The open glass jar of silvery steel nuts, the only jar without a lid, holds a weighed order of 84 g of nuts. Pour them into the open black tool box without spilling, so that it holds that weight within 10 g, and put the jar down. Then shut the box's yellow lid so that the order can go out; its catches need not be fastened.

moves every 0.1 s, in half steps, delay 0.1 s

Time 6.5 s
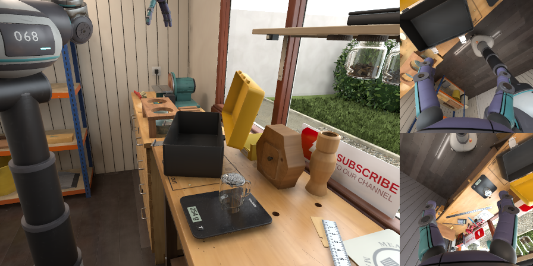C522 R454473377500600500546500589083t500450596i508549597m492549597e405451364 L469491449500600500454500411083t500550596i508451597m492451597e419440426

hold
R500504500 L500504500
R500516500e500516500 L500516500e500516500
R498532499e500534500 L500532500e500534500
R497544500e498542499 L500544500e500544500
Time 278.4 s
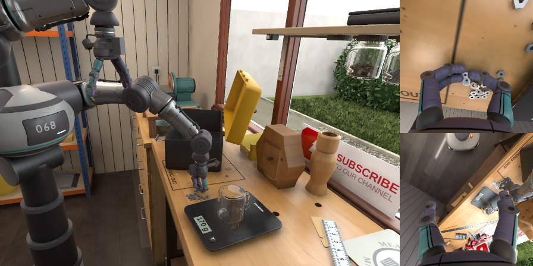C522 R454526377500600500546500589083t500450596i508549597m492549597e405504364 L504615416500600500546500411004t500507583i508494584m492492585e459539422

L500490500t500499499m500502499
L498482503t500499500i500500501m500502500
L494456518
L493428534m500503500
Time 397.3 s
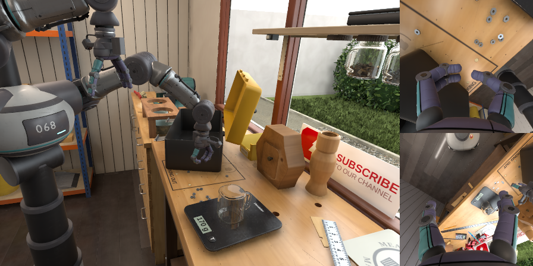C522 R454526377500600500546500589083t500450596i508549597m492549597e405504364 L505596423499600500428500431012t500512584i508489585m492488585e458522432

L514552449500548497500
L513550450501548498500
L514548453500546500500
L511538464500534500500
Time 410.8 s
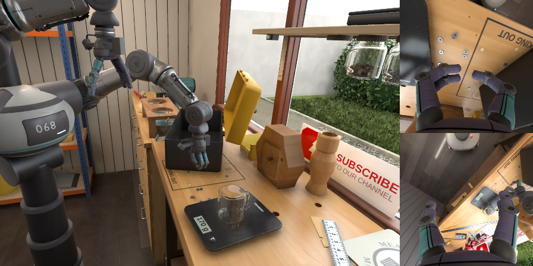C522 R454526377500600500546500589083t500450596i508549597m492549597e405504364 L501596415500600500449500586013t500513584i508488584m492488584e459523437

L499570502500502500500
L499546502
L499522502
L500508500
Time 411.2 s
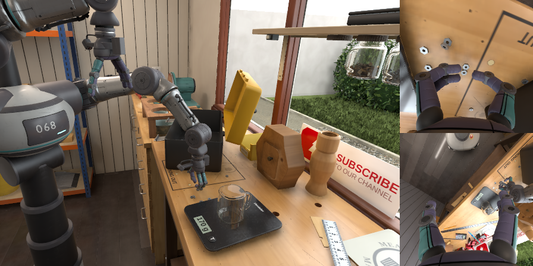C522 R454526377500600500546500589083t500450596i508549597m492549597e405504364 L501611415500600500451500587013t500513584i508488584m492488584e462533435

L500500500
hold
hold
L500508500498502499500
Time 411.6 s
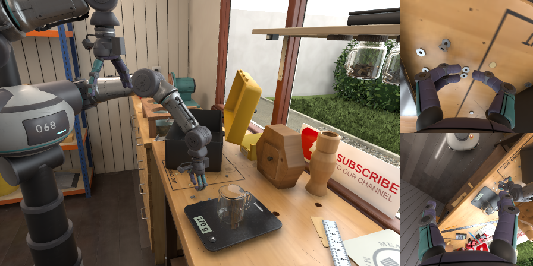C522 R454526377500600500546500589083t500450596i508549597m492549597e405504364 L501612415500600500451500587013t500513584i508488584m492488584e463534435

L500518500
L500518500500502500500
L500512500
L500506500
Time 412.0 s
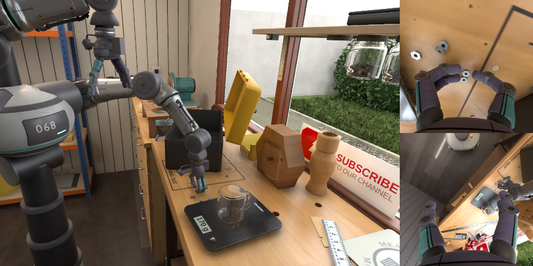C522 R454526377500600500546500589083t500450596i508549597m492549597e405504364 L501615415500600500452500588013t500513584i508488584m492488584e463536435

hold
hold
Lt500498500i500501500m500501500
Lt500495500i500505500m500505500
hold
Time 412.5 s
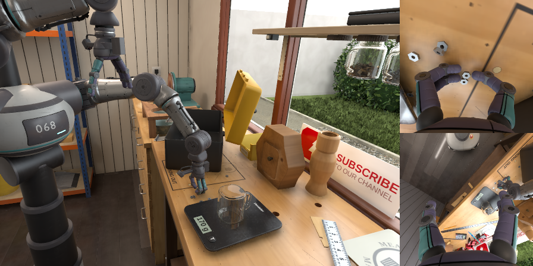C522 R454526377500600500546500589083t500450596i508549597m492549597e405504364 L501616415500600500452500588013t500512584i508488584m492488584e463537434

Lt500498500i500503500m500503500
hold
Lt500499499
hold
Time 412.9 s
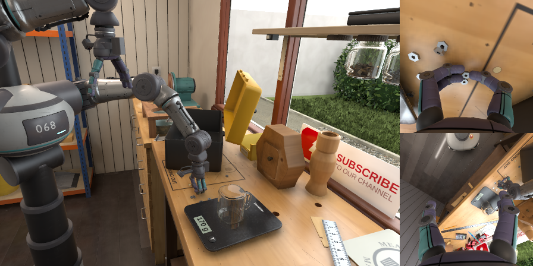C522 R454526377500600500546500589083t500450596i508549597m492549597e405504364 L501616415500600500452500588006t500509584i508492584m492492584e463537434

hold
Li500501500m500501500
Lt500499500
hold
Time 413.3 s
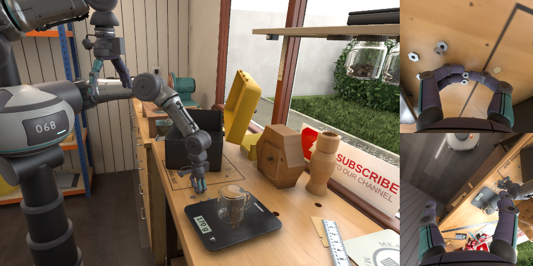C522 R454526377500600500546500589083t500450596i508549597m492549597e405504364 L501616415500600500452500588005t500508583i508493584m492492584e463537434

L498498499t500499500
L498496499m500502500
L500492500
L500484503t500499499m500502499
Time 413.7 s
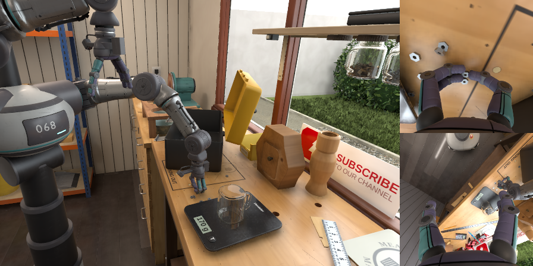C522 R454526377500600500546500589083t500450596i508549597m492549597e405504364 L501615415500600500452500588004t500508583i508493584m492492585e463537434

L497458518t500500501m500500499
L496430537t500499500i500501500m500502499
L496416544
L495414545
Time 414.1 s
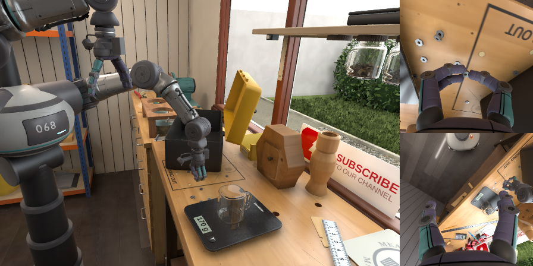C522 R454526377500600500546500589083t500450596i508549597m492549597e405504364 L501606419500600500452500588004t500508584i508493584m492492584e462529438

L495416548t500498499
L496418551t500499500m500501500
L497432559
L499464543m500502500
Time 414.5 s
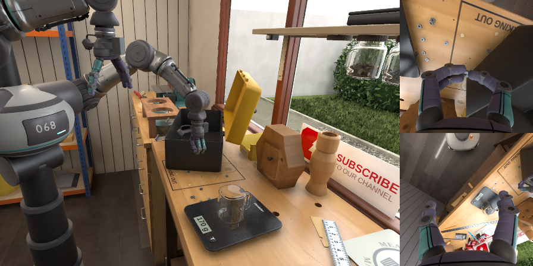C522 R454526377500600500546500589083t500450596i508549597m492549597e405504364 L500586431500600500452500588003t500508584i508494584m492492585e456515448

L500492517t500499500i500499501
hold
hold
Lm500502499
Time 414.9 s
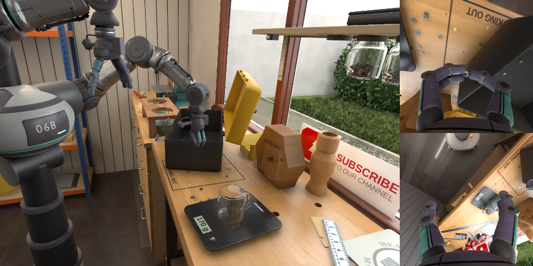C522 R454526377500600500546500589083t500450596i508549597m492549597e405504364 L500584435500600500452500588003t500508585i508494585m492493585e455513452

L499498502t500498499
L499494509m500503499
L498490516
L499488522
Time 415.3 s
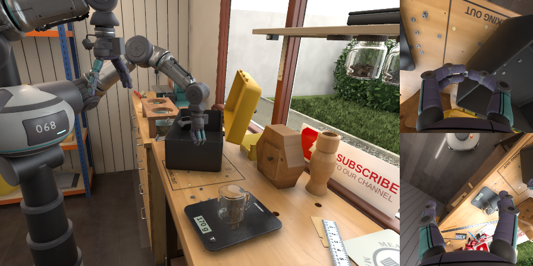C522 R454526377500600500546500589083t500450596i508549597m492549597e405504364 L500583436500600500452500588003t500507584i508493585m492493586e454513452

L499488526m500503498
L498490550
L499496578
L498516582
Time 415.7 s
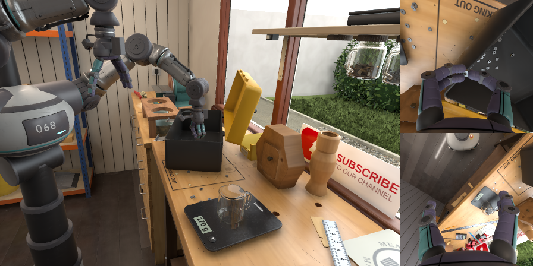C522 R454526377500600500546500589083t500450596i508549597m492549597e405504364 L500581443500600500452500588003t500507584i508493585m492493586e453511457

L500538569m500503498
L501544540
L500538514t500498498m500503497
L499522502
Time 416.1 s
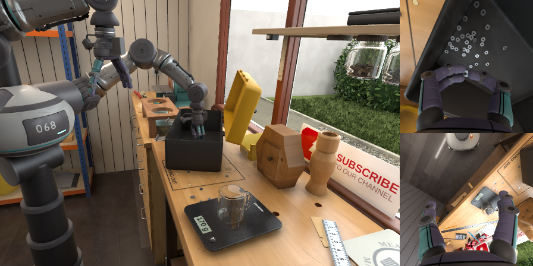C522 R454526377500600500546500589083t500450596i508549597m492549597e405504364 L500588458500600500452500588003t500507585i508493585m492493585e453515465

hold
hold
hold
hold
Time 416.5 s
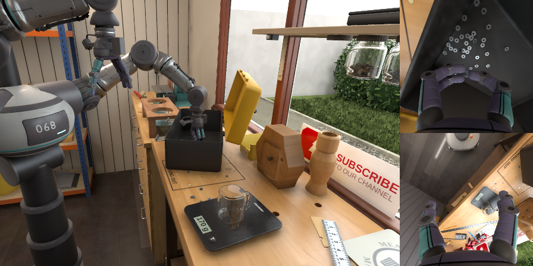C522 R454526377500600500546500589083t500450596i508549597m492549597e405504364 L500590458500600500452500588003t500507584i508493585m492493584e454516465

hold
hold
Lm500504499
hold
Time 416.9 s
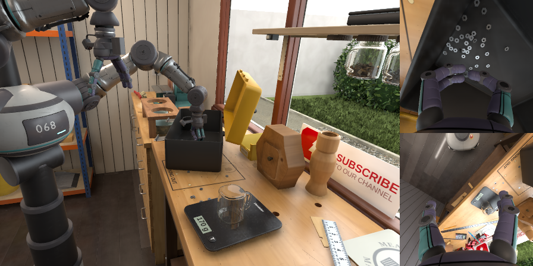C522 R454526377500600500546500589083t500450596i508549597m492549597e405504364 L500590457500600500452500588003t500508584i508493585m492493584e454516465

Lt500500499i500498500m500502499
L499498502t500504499i500495500m500498499
L500492500t500504499m500497499
L498478499t500504499m500496499
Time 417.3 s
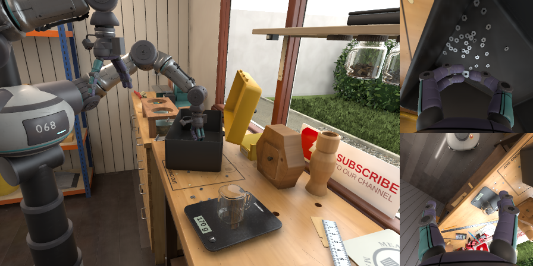C522 R454526377500600500546500589083t500450596i508549597m492549597e405504364 L500590458500600500452500588007t500510583i508491585m492493584e454516465

L500464493500498500500t500502500m500496500
L504456463500492500500t500501501m500497501
L507456431500488500500
L508472410500486500500
